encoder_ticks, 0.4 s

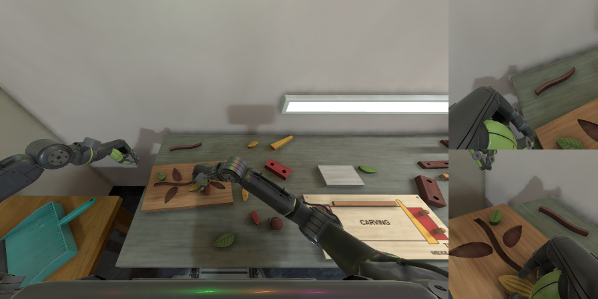R joints 32 13 -55 106 35 -66 37, 387 112 782, -22 36 -91, 82 57 3, 10, tips 15 29 124, 15 64 125, 6 45 63, -10 43 56, -22 42 51. L joints 3 82 -12 112 82 -41 31, 444 344 869, 1 -41 -91, -100 -2 -1, 0, tips 15 -40 124, 18 -51 125, 6 -44 68, -10 -42 60, -22 -40 54. Torso joints 362. Base. Head 0 49. Camera 99 2 1328, 66 0 -75, 0 -100 0
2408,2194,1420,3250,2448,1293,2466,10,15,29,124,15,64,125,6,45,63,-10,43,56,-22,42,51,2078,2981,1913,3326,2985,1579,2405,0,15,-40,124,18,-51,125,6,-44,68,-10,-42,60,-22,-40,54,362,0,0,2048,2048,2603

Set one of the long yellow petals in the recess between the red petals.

2409,2194,1421,3255,2447,1287,2469,9,15,28,124,15,65,125,6,45,63,-10,44,55,-21,41,51,2078,2981,1913,3327,2985,1579,2405,0,15,-43,122,18,-49,124,7,-44,68,-10,-42,61,-21,-40,54,362,0,0,2048,2048,2602
